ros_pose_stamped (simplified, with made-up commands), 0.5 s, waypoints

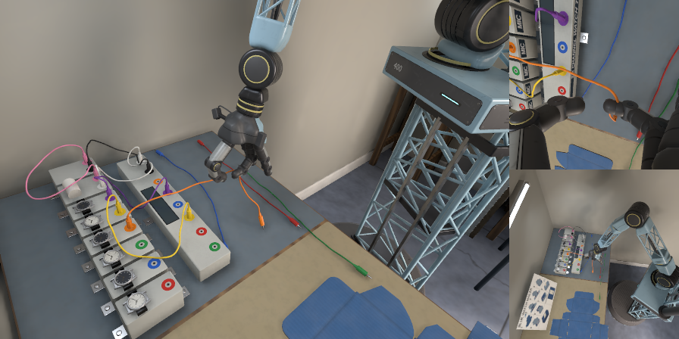R 657 87 128, 24 15 -96, -79 -54 -28, 25, tips 0 -25 158, 30 124 157, 0 23 160, -30 125 157. Base. Camera 756 662 612, -22 -76 -61, -97 21 9
pose: {position: {x: 0.6567, y: 0.0869, z: 0.1281}, orientation: {x: -0.874, y: 0.464, z: -0.072, w: 0.123}}
gripper: {position: 0.0254}
thumb: {thumb_x: 0.0000, thumb_y: -0.0253, thumb_z: 0.1580}
index: {index_x: 0.0303, index_y: 0.1243, index_z: 0.1572}
middle: {middle_x: 0.0000, middle_y: 0.0234, middle_z: 0.1604}
ring: {ring_x: -0.0303, ring_y: 0.1248, ring_z: 0.1568}
base: {forward: 0.0000, left: 0.0000, turn_left: 0.000}

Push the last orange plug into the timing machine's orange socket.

pose: {position: {x: 0.6488, y: 0.0666, z: 0.1276}, orientation: {x: -0.817, y: 0.538, z: -0.116, w: 0.174}}
gripper: {position: 0.0257}
thumb: {thumb_x: 0.0000, thumb_y: -0.0248, thumb_z: 0.1584}
index: {index_x: 0.0303, index_y: 0.1246, index_z: 0.1569}
middle: {middle_x: 0.0000, middle_y: 0.0231, middle_z: 0.1603}
ring: {ring_x: -0.0303, ring_y: 0.1250, ring_z: 0.1565}
base: {forward: -0.0002, left: 0.0000, turn_left: 0.000}
